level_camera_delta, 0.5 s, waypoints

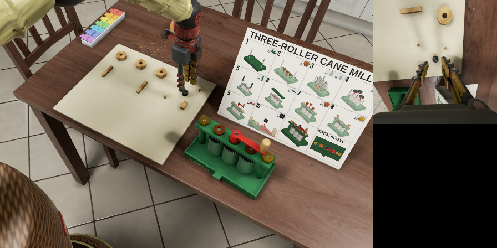R 10 825 752, 0 100 -1, 55 1 84, 38. Camera 898, 1 82 57, 100 -1 0

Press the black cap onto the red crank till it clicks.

R498510502500500500500
